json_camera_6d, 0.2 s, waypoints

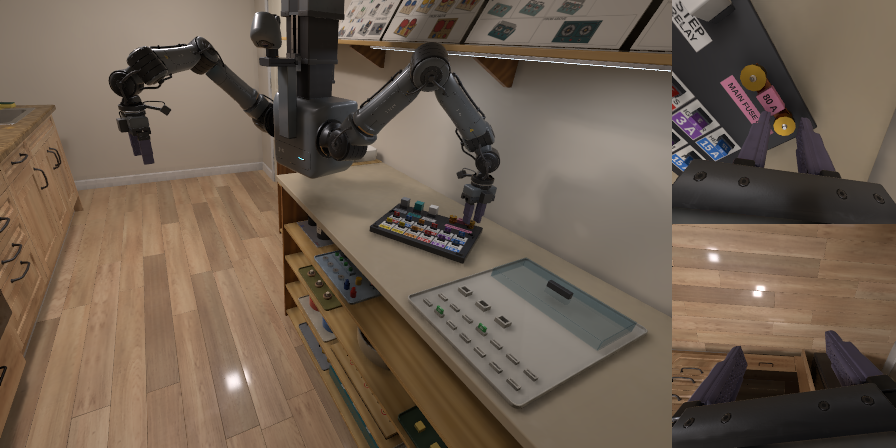R -595 -211 1049, -5 88 47, 66 38 -64, 94. L 464 -17 1161, -4 88 47, 96 -10 27, 33. Base. Camera 572, 5 -88 -47
{"right": {"position": [-0.595, -0.211, 1.049], "rotation": [0.747, -0.282, 0.602, 0.663, 0.382, -0.644], "gripper": 0.094}, "left": {"position": [0.464, -0.017, 1.161], "rotation": [-0.280, -0.465, 0.840, 0.959, -0.097, 0.267], "gripper": 0.033}, "base": [0.000, 0.000, 0.000]}

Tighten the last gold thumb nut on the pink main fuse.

{"right": {"position": [-0.594, -0.211, 1.050], "rotation": [0.747, -0.283, 0.602, 0.663, 0.382, -0.644], "gripper": 0.094}, "left": {"position": [0.465, -0.017, 1.161], "rotation": [-0.440, -0.442, 0.782, 0.897, -0.174, 0.406], "gripper": 0.033}, "base": [0.000, 0.000, 0.000]}
